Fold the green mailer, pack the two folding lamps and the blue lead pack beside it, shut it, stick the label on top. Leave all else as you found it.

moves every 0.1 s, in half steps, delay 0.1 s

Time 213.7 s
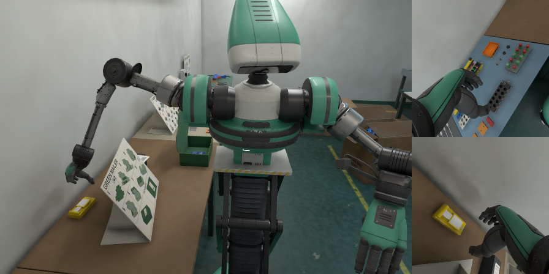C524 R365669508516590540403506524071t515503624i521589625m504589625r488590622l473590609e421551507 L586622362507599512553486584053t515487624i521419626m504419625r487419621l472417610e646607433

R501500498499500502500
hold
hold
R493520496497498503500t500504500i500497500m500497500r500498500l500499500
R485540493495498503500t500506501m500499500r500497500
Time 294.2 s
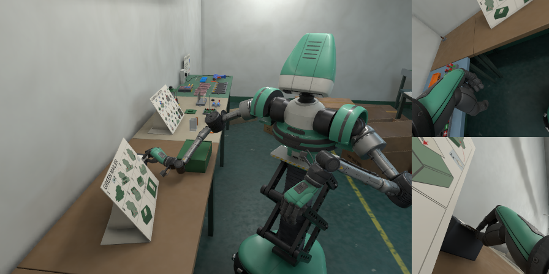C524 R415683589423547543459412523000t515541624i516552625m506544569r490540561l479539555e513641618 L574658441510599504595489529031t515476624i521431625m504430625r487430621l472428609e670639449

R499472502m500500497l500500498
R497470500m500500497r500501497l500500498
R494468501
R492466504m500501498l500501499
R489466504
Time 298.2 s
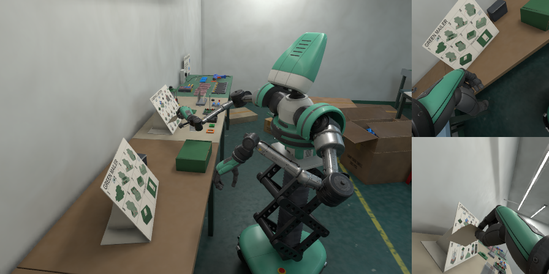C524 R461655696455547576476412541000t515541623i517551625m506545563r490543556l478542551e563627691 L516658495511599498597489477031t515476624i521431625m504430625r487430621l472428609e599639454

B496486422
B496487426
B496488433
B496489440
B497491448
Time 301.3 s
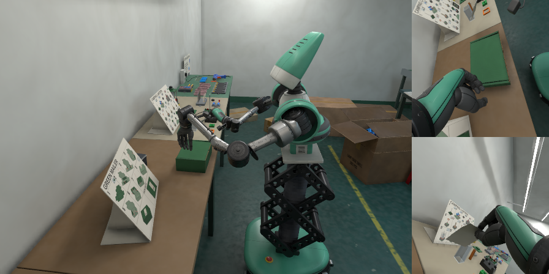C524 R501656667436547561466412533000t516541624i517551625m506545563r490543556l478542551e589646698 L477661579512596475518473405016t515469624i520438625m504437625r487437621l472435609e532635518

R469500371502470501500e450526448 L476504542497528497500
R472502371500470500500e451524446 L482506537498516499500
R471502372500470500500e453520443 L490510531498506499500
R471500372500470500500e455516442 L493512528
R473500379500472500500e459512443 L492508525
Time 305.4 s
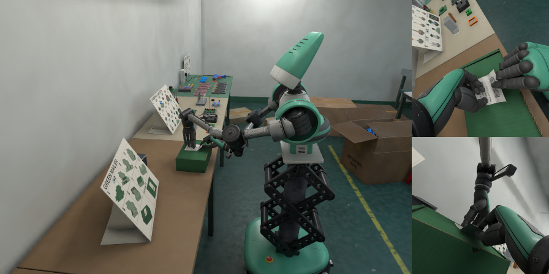C524 R494679620418547533456412519000t516539624i517549625m506545563r490543556l478542551e578660676 L481680619509596472502472404013t515469624i521442624m504440624r487438621l472435609e532635550

Li500493502m500496503
Rt502511496i502490496 Li500492502m500495503
Rt500504499i500497499 Li500491502m500494503r500498502
Rt500499500i500501500 Li501490502r500497502
Rt500499500i499502500 Li501490502m499493503
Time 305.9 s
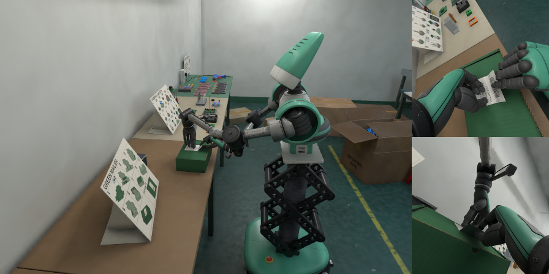C524 R494678620418547533457412519000t516537625i517550625m506545563r490543556l478542551e578660676 L481680619509596472502472404013t515469624i521441624m504440624r488439621l472435609e532635550

Rt500499500i500502500 Li501490502m499493503
Rt500499499i499503500 Lm499493503r500497501
Rt500496499i499508500m500500502r500499501l500499501 Li500490503m499492504
Rt500493499i499511501r500499502 Lr500497501
Rt500494499m500499507r500498506l500499504 Li501490503m500492504
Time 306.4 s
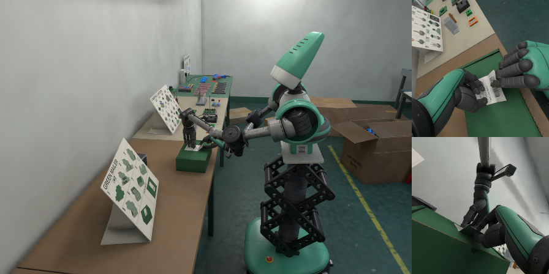C524 R494678620418547533457412519004t516532625i516555625m506545564r490542556l478541551e578660676 L482680619509596472502472404015t515469624i521439625m504439625r488438622l472435609e532635550

Rt500496499i499506500m500497506r500499504l501498505 Lm500491503r500497501
Rm500499506l501499506 Li501489502m500491503
Rt500499500m500500505r500498503
Rr500498503l501500503 Lm500491504
Rr500499503l500500502 Li501489502m500491504
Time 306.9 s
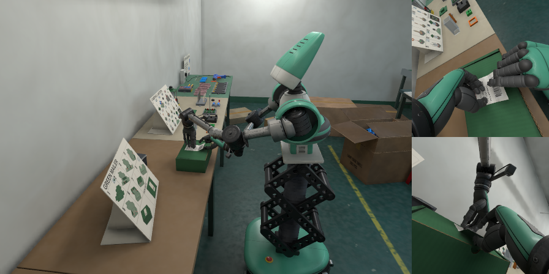C524 R494678620418547533457412518011t515527624i515563625m506543573r490540562l478539558e578660676 L481680619509596472502472404015t515469624i521439625m504439625r488437622l472435609e532635550

Rt500500501r500500502
Rm500500501 Lm500490504r499498500
Rr500501501
R502500501r500501501 Li501489502
R511500499t500501500
R525498498 Lr500499500
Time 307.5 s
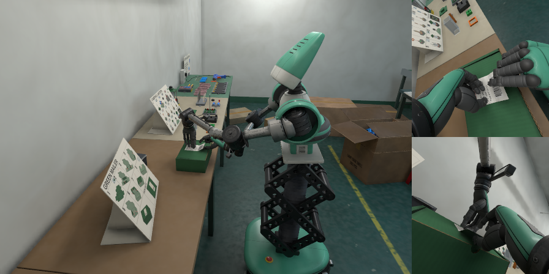C524 R495678620418547533457412519011t516527625i515563625m506543574r490540566l478539559e579660676 L481680619509596472502472404015t515469624i521438625m504439625r487436622l472435609e532635550

R539494493503498500500e507498511 Lm499489504r500500501
R552488491506496499500
R559484489507494498500t496501499 Li500488502m499488504
R545490493507496498500t499501500 Lm499488504
R517498498t500501500 Li500490502
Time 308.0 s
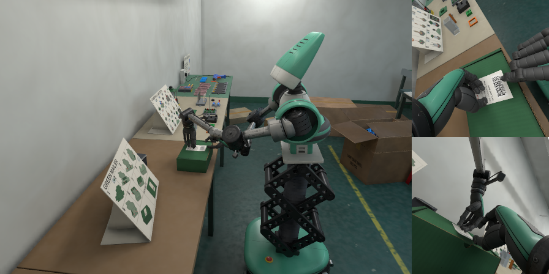C524 R506676618417546532456411514009t515529624i515563625m506543574r490540566l478539559e582660680 L482680619509596472502472404017t515469624i521436625m504437625r487436622l472435609e532635550

hold
Lr500500499
Li500491502m500489504
hold
Lr500501500
R494502501 Li500492502
hold
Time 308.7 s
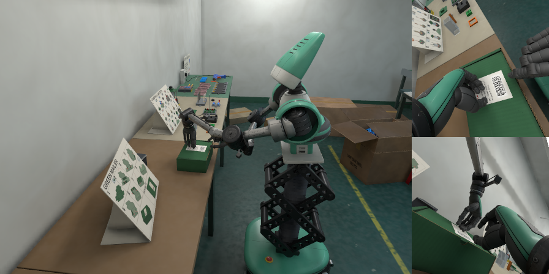C524 R507675618417546533456411513009t515530625i515563625m506543574r490540566l478539559e582660680 L482680619509596472502472404017t515469624i521436625m504437625r487437621l472435609e532635550

hold
Li500492502
Li500493502
R497500500501498498500
R506492499504496498500
R516484500506496499500 L501520496m500489505
R520478511506496499500 L518516494
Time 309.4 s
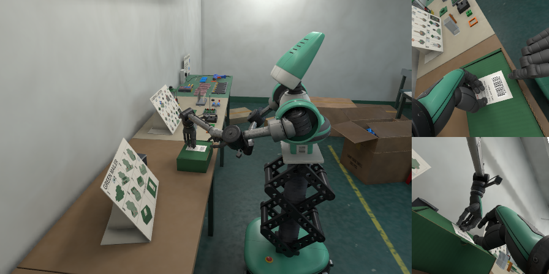C524 R508674617417546532455411510009t515530625i515563625m506543574r490540566l478539559e582659681 L482680619509596472502472404017t515469624i521437626m504437625r487437621l472435609e532635550

R515478526506496499500 L538514492i501493502
R512478539e512474541 L552514494497502497500m500490504e505530463
R511480546503500500500 L557512497i501495501
R510480550501500498500 L553512508i501497501m500491503
R508478550501498498500 L546512517i501498500m500492503
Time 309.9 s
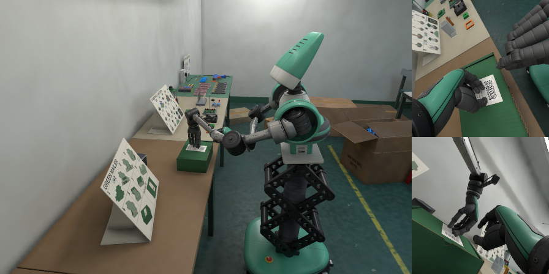C524 R512669626417545532454411506009t515530625i515563625m506543574r490540566l478539559e587653691 L491679619508596472502472404019t515469624i521434627m504436627r487437621l472435609e533641542

R508478550503498500500 L537512512i501499500
R509480552 L527512499i500499500m501493502
R509480552 L513512475
R509480552502500501500e532458540 L501510454i500500499
R509480549503498500500 L495510444i500501499m500495502
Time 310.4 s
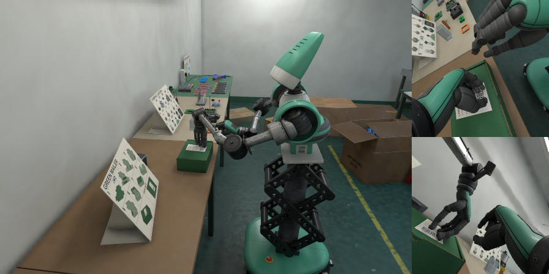C524 R514663639416545531454411504009t515530625i515563625m506543574r490540566l478539559e596644702 L498679619508596472502472404020t515469624i521434627m505434626r487437621l472435609e534644538

R507480545 L489512444i500503499
R504488529 L471512463m499498502
R500496513 L452510486m499498502
R497500503 L436508502m499497502
L434506508
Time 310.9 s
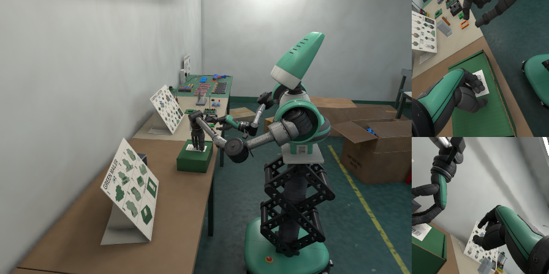C524 R516660647416545531454411503009t515530625i515563625m506543574r490540566l478539559e601638707 L491680611509596472501472404016t515469624i521437625m504438625r487437621l472435609e533641537

L437504510
L444504514i499500500m499493503
L467506527
L490506544m499492503
L504506555r500499500e505474548
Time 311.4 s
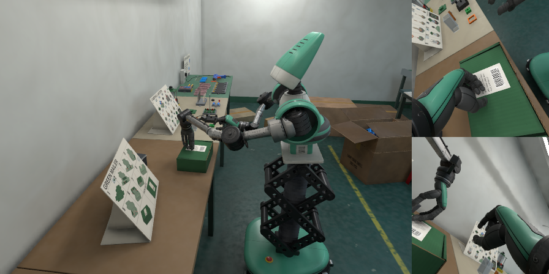C524 R516660647416545531454411503009t515530625i515563625m506543574r490540566l478539559e601638707 L479680616510595471501471404014t515469624i521439625m504440625r487438621l472435609e532633551

L508502556i500498500m499490503e504470545
L509482536i501497501e498468522
L508460512m500490504e491470492
L504444473i501500500m500497501e480476449
L505442437i500501500m501505498
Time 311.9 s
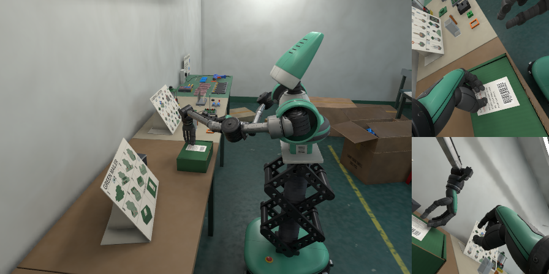C524 R516660647416545531454411503009t515530625i515563625m506543574r490540566l478539559e601638707 L481675624509595471501471404020t515469624i521436626m503431628r487437621l472435609e530625552

L505446403m501507497
L503450386
L501452376
L502454382
L501470420
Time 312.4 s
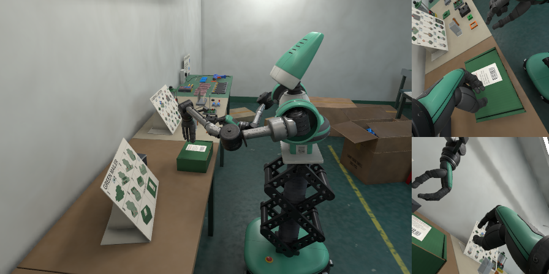C524 R516660647416545531454411503009t515530625i515563625m506543574r490540566l478539560e601638707 L481661598509595472502471404017t515469624i521437626m504437625r487437621l472435609e528627525

L502488466
hold
hold
hold
hold
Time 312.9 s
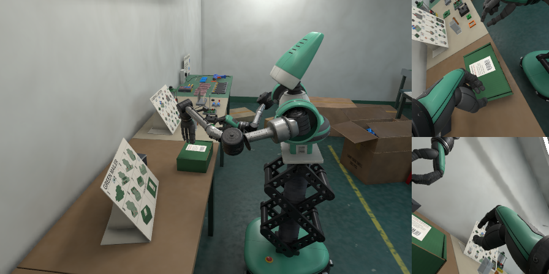C524 R516660647416545531454411503009t515530625i515563625m506543574r490540566l478539560e601638707 L481659591509595471501471404017t515469624i521438626m504437625r487437621l472435609e528627522

R503498497
R504498498 L498498499
hold
L500498500
hold
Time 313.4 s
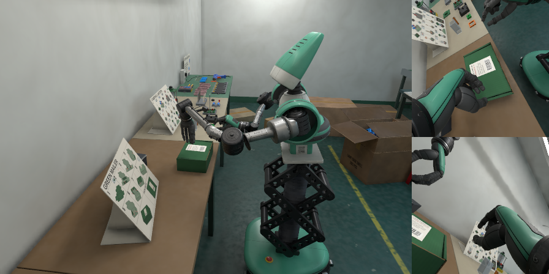C524 R516659647416545531454411503009t515530625i515563625m506543574r490540566l478539559e601638707 L481658591509595471501471404017t515469624i521438626m504437625r487437621l472435609e528626522

hold
R508494506t500496500i500505501 L506494489t500504500i500496500m500496500r500496500l500496500
R517486514t500490500i500510501 L511488480t500509500i500490500m500491500r500490500l501490500e503494477
R520482517i500510500 L513484477t500511500i500489500m500489500r500490500l500489500
R520482517 L513482477r500493500l500492500
R519486518 L513484477
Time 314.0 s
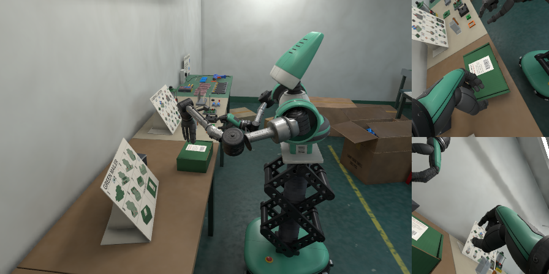C524 R519657649416545531454411503022t515521625i515573625m506543574r490540566l478539560e606634709 L483656587509595471501471404036t515478624i521428626m504428625r487427621l472425609e529626517

R517486517 L512484479
L509490486r500499500
R503496503
hold
hold
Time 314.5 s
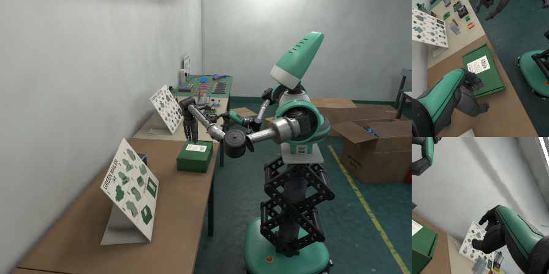C524 R522655652416545531454411503024t515520625i515574625m506543574r490540566l478539560e609631711 L485654584509595471501471404040t515481624i521426626m504426625r487425621l472423609e530626514

hold
hold
hold
hold
hold
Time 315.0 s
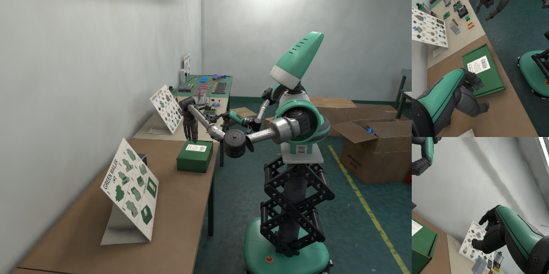C524 R522655652416545531454411503024t515520625i515574625m506543574r490540566l478539560e609632711 L485654584509595471501471404040t515481624i521426626m504426625r487425621l472423609e530625514

hold
hold
hold
hold
hold
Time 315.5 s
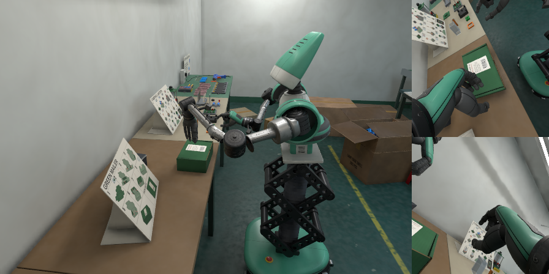C524 R522655652416545531454411503024t515520625i515574625m506543574r490540566l478539559e609632711 L485654584509595471501471404040t515481624i521426626m504426625r487425621l472423609e530625514

done
